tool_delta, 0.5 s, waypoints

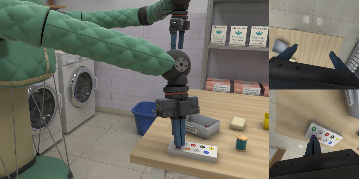R 128 318 595, 9 97 -24, 94 0 35, 2. L 185 111 1047, 0 100 0, 42 0 91, 110. Camera 1157, 0 28 96, 100 -1 0

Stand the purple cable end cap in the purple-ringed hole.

R501500505499500500502 L500500500500500500500
